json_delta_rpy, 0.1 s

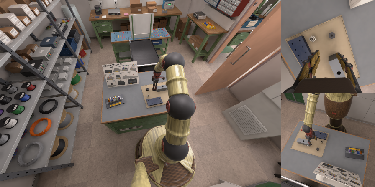R 665 -130 117, -1 1 -100, 95 -32 -1, 64. Base. Camera 49 175 1028, 52 -12 -85, -22 -98 0

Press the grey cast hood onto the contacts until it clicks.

{"arm": {"position": {"x": 2.1, "y": -25.0, "z": -0.2}, "rotation": {"roll": 0.2, "pitch": -0.2, "yaw": 3.4}}}
